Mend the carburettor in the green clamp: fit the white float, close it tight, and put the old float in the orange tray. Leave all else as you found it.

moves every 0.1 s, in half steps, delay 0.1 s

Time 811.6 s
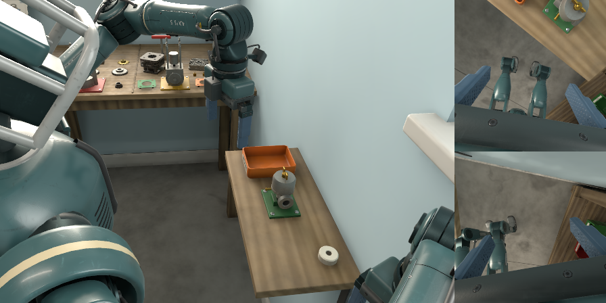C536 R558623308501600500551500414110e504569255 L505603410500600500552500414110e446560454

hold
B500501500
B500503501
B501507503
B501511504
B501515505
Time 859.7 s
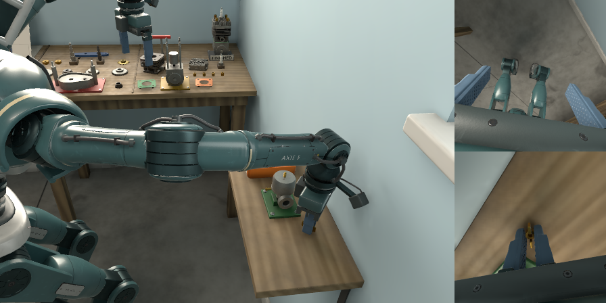C536 R552650389500600500449500414013e484580361 L441603505500600500569500427110e374560535

R490420520500488500500
R479420539500480500500
R470428553500472500500
R463440560500468502500
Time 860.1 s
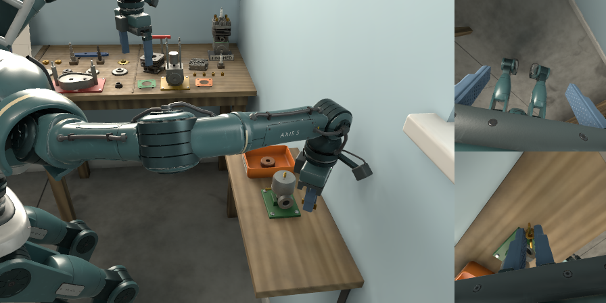C536 R550635393500600500456500410013e482575361 L441603505500600500569500427110e374560535

R461464563500466502500
R465484560500468500500
R471496549500474500500
R480498534500482500500
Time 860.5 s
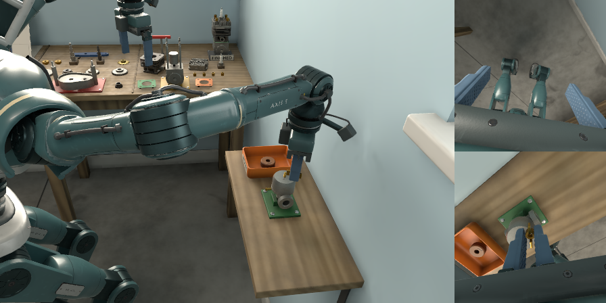C536 R542627406500600500478500402013e481570363 L441603505500600500569500427110e374560535

R489502518500490500500
hold
hold
hold
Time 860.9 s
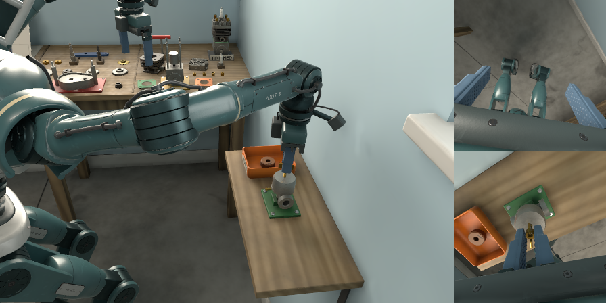C536 R540626410500600500487500401013e481569364 L441603505500600500569500427110e374560535

R500506500
R502512500500502502500
R502514500500516502500
R502510500500532500500
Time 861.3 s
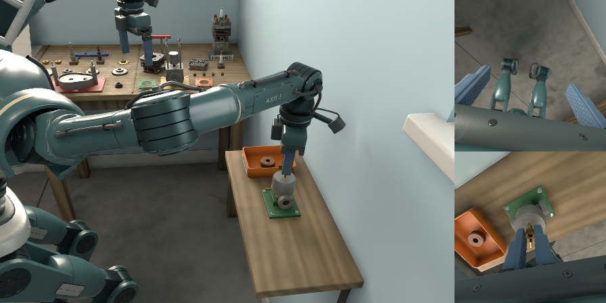C536 R540628410500600500485500401013e481569364 L441603505500600500569500427110e374560535

R500506500500538498500
R500506498500540498500
R500508498500540500500
R500508500500538500500
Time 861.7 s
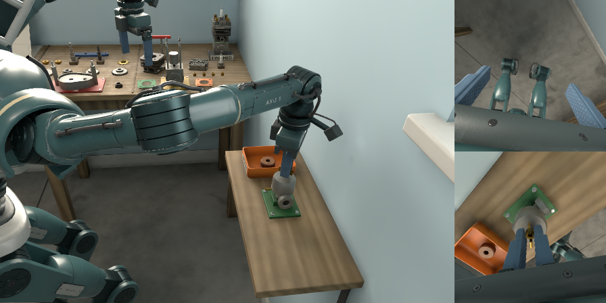C536 R540630410500600500458500409013e481569364 L441603505500600500569500427110e374560535

R500508500500524500500
R500508500500516500500
R500506498500546500500
R500506498500586500500
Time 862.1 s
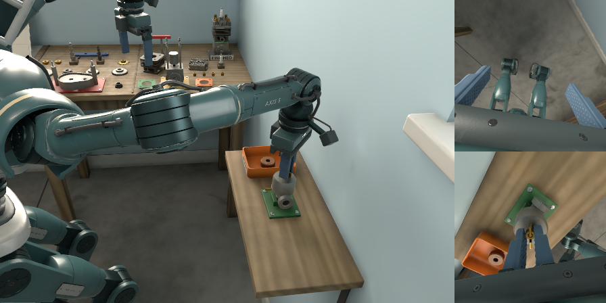C536 R540631410501600500441500419012e481569364 L441603505500600500569500427110e374560535

R498506498498608502500
R498506498498604502500e494480513
R500500498500568500500
R500496498
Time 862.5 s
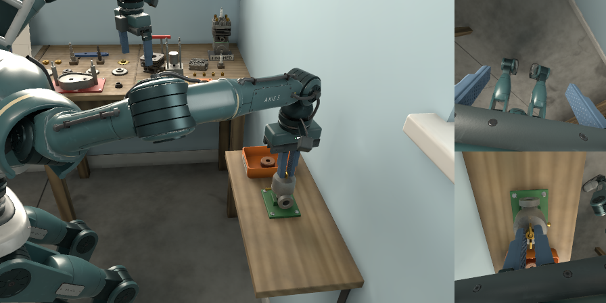C536 R540631410500600500403500477012e480566366 L441603505500600500569500427110e374560535

hold
R500494500
hold
R500494500500500500500
R500494498500500500523
hold
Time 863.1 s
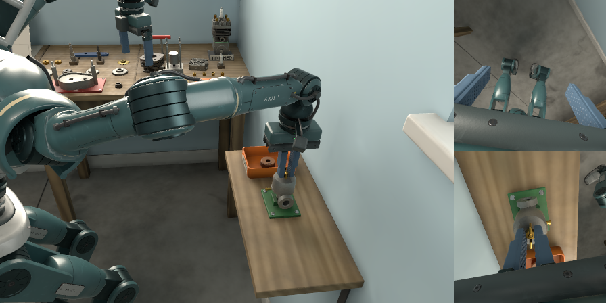C536 R540631410500600500402500482012e479565366 L441603505499600500569500427110e374560535

hold
hold
hold
hold
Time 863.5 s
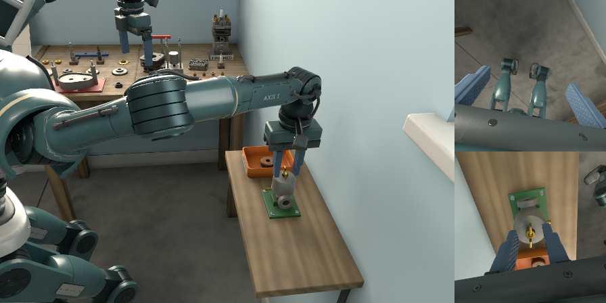C536 R540630410500600500402500482035e479565366 L441603505500600500569500427110e374560535

R500502498
R494504481500496500500
R487504464500494500500
R477502466500492500500
R469502480500490500500
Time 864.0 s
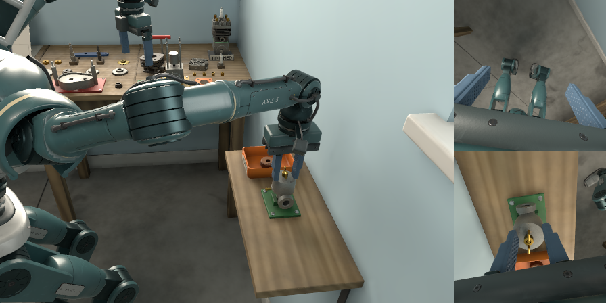C536 R538630406500600500402500479035e478566362 L441603505500600500569500427110e374561535

R465502497498490500500
R465500511498490502500
R471500528500490502500
R481500540500490500500
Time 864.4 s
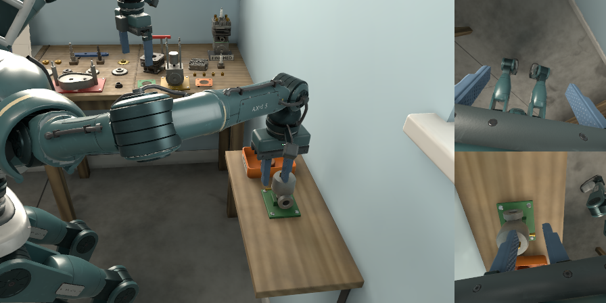C536 R532631405500600500404500473036e475567356 L441603505500600500569500427110e374561535

R498500543500490500500
R512500538500490500500
R527500523502492500500
R534500508502492500500
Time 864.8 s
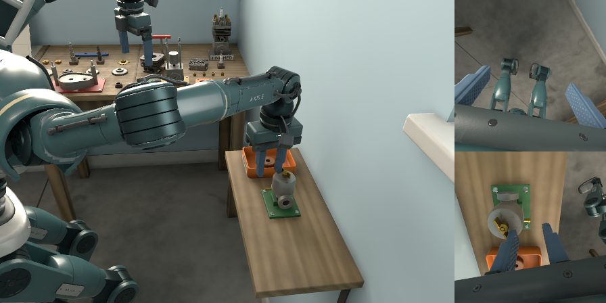C536 R531631413500600499406500466035e477565362 L441603505500600500569500427110e374560535

R536500489500490500500
R533500471500490500500
R522500457500490500500
R513502451500490500500
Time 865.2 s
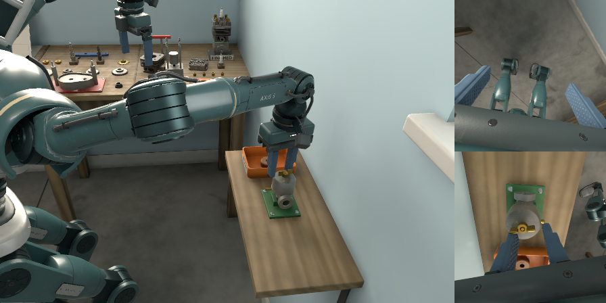C536 R537631411500600500409500460035e479566365 L441603505500600500569500427110e374560535

R496502458500492500500
R480500471500492500500
R467500488500490500500
R462500503500490500500
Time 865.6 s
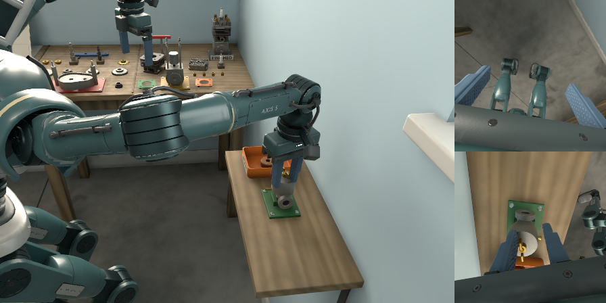C536 R537631403500600500411500454036e477569358 L441603505500600500569500427110e374561535

R465500521498492500500
R474500534498492500500
R486500544500490500500
R502500540502490500500
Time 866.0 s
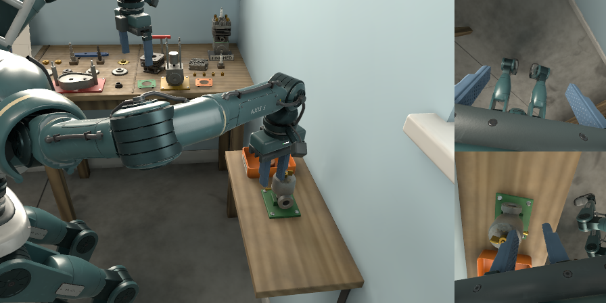C536 R531631406500600499414500448035e476569356 L441603505499600500569500427110e374561535

R520500529500490502500
R532500516500490502500
R538500498502490500500
R539500480502490498500
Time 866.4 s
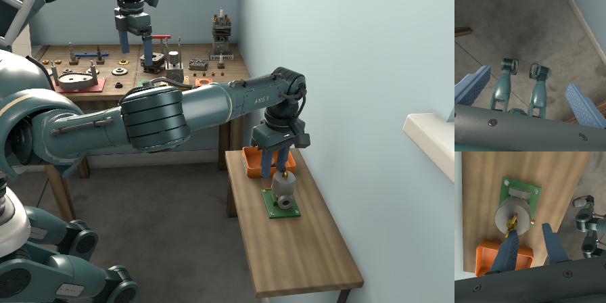C536 R533631412499600499418499442035e479567362 L441603505500600500569500427110e374560535

R533500463500490498500
R524500457500492500500
R506502458500492500500
R485500466500490500500
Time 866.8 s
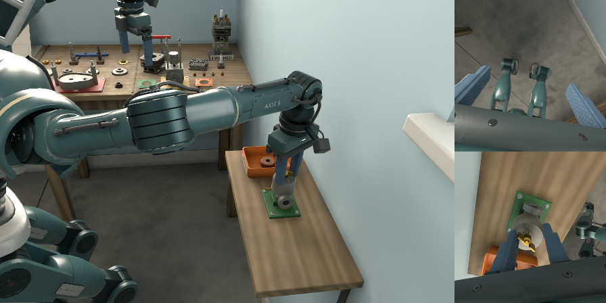C536 R540631406500600500423500436035e480569362 L441603505500600500569500427110e374560535

R471500479500490500500
R462500495498492500500
R462500514498492500500
R465500527500490500500
